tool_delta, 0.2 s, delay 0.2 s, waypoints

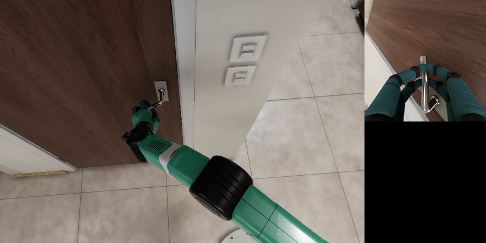R -163 881 428, -10 64 76, -53 -68 51, 0, tips 19 -4 145, 18 5 145, -18 11 146, -18 -11 146. Camera 1866, -3 92 40, 100 3 0

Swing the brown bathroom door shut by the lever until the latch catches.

R496512493492509519500t499528480i500460468m500456466r500545467
